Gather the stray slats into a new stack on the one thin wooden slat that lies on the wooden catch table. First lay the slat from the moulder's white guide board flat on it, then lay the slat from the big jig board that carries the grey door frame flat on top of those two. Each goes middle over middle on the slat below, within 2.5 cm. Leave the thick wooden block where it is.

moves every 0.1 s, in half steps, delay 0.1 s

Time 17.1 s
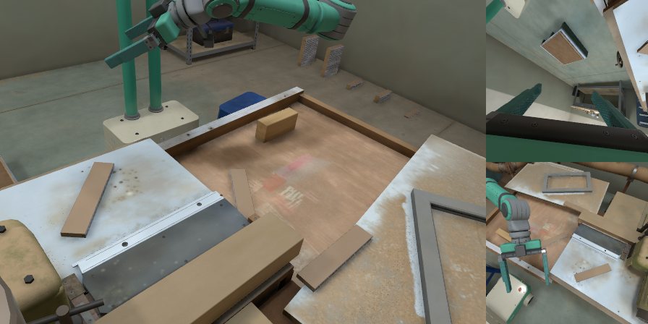C537 R434591466418556515492514401128e569569512

hold
R500502496498504496500
R501508488497510490500
R501514479496516484500
R502518472495522478500
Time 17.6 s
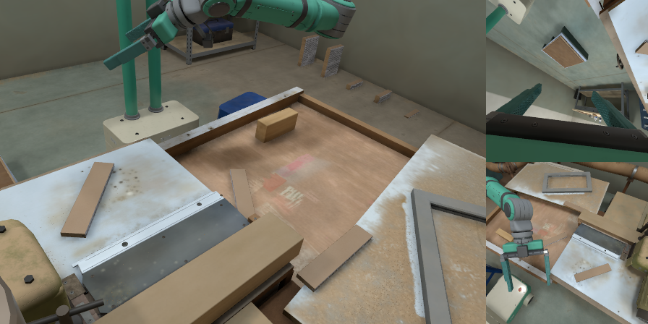C537 R434592465422560518488513402128e568567509

R503520470494526474500
R502520468491526473500
R502520468489526474500
R504518467489526474500
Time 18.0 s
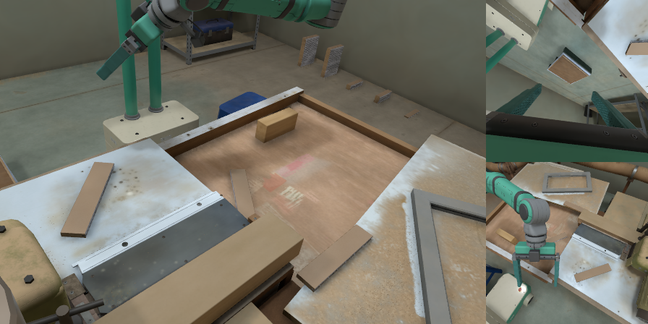C537 R435597457441576529469512406128e554555494

R504518467487526475500
R504520467487526475500
R504520467486526476500
R505518466484526477500e444454468
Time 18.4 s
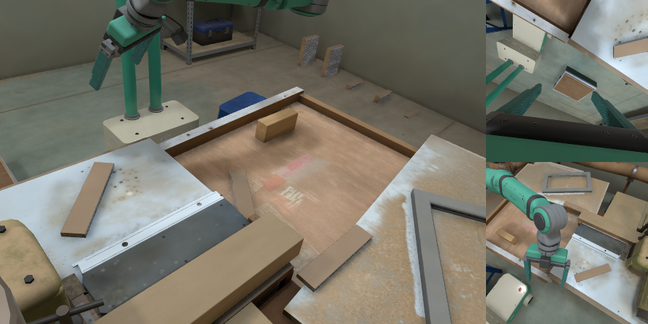C537 R435600451459586531455511411128e545549486

R505518466482526478500
R504516464482526478500
R504516464480526479500
R504516462481526480500
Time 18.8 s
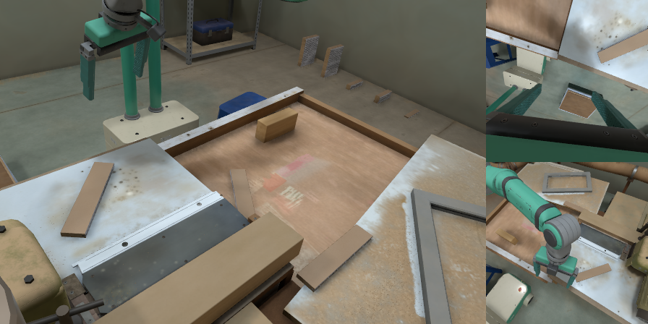C537 R436604443480594526440509420128e533541480

R504516462479524481500
R502518463478526482500
R502516463476526483500
R503516461477526485500e469476491
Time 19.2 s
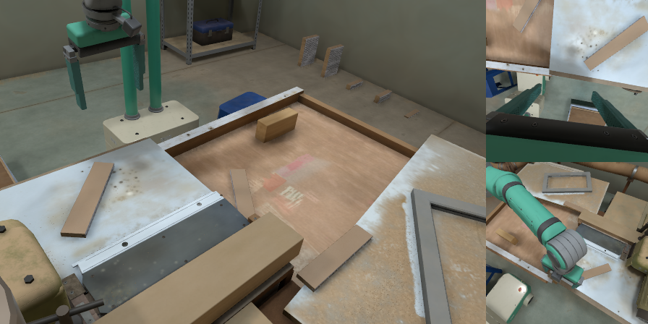C537 R437608435498599511425506434128e522536476

R501514462477526485500
R503514461477526485500
R498516461476526488500
R500514460474526488500
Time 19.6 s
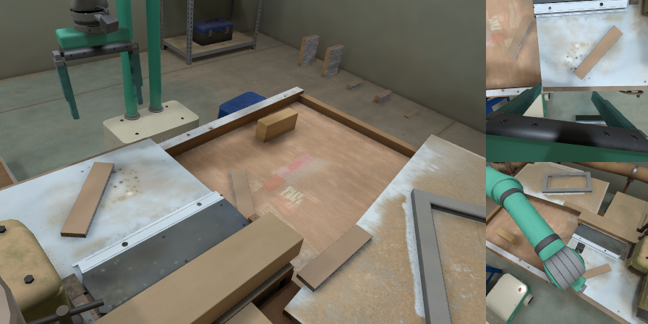C537 R437611427508600496415505447128e517532475

R498514461473526491500
R497514459473526491500
R498516461473526491500e501492502
R496516462474526493500e504492503
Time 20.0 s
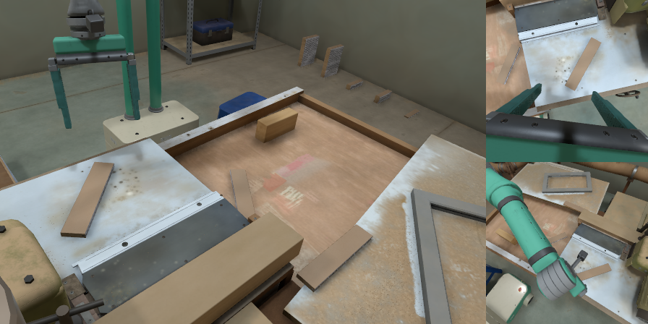C537 R437614418513596475407503464128e516531474

R497516459473526496500e511498504
R495516458471528496500
R495516462474526497500
R495514464477522498500
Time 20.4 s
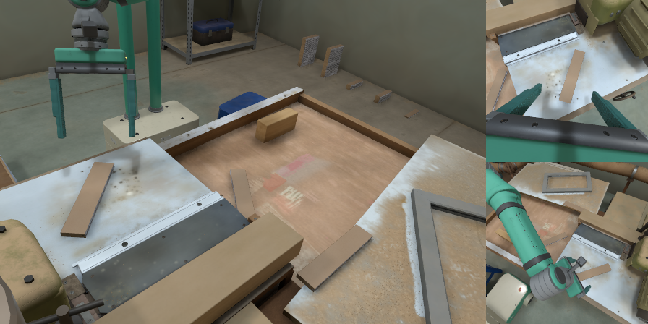C537 R436618410509588454401501483128e517531475

R496512470479518499500
R497510477485516501500
R498506487489510501500
R499502494
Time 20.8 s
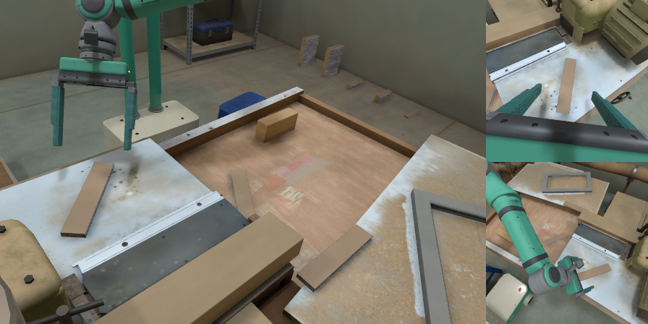C537 R435620404503582442400500496128e520534476

hold
hold
R501502497
R501522484e494510496
R501544466e487526491
